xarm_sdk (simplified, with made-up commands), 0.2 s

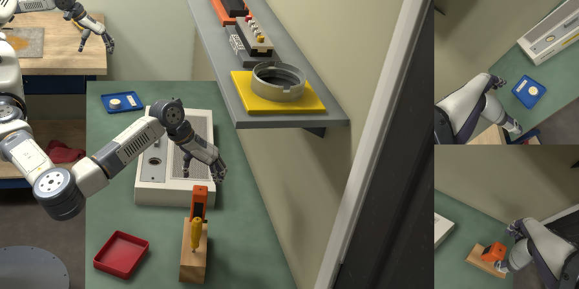R 547 -485 269, 0 0 -100, 92 -39 0, 70, tips 15 4 124, 21 90 126, 4 89 125, -12 90 122, -27 88 109. L 441 400 232, 0 0 -100, -96 29 0, 96, tips 15 12 123, 21 -106 124, 4 -106 125, -13 -107 122, -28 -104 102. Base. Camera 63 -1532 1179, 36 74 -57, 92 -38 10
right.set_servo_cartesian([546.7, -485.2, 268.8, 179.9, 0.1, 66.9])
right.set_gripper_position(621)
right.move_thumb(15.0, 4.4, 124.4)
right.move_index(21.0, 89.7, 125.6)
right.move_middle(4.1, 89.4, 125.4)
right.move_ring(-12.4, 89.8, 121.7)
right.move_little(-26.9, 88.3, 109.4)
left.set_servo_cartesian([440.9, 399.8, 232.1, -179.8, 0.0, -107.0])
left.set_gripper_position(850)
left.move_thumb(15.1, 12.0, 123.1)
left.move_index(21.1, -105.7, 124.2)
left.move_middle(4.0, -106.2, 125.3)
left.move_ring(-12.5, -106.9, 121.5)
left.move_little(-28.1, -104.4, 102.2)
base.move(0.0, 0.0, 0.0)

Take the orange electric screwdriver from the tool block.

right.set_servo_cartesian([545.7, -485.5, 259.8, 179.9, 0.0, 66.9])
right.move_thumb(15.2, 4.4, 124.4)
right.move_index(21.0, 89.8, 125.1)
right.move_middle(4.0, 89.7, 125.3)
right.move_ring(-12.5, 89.6, 121.7)
right.move_little(-27.5, 92.1, 108.0)
left.set_servo_cartesian([440.8, 399.7, 232.1, -179.7, 0.0, -107.1])
base.move(0.1, 0.0, 0.0)
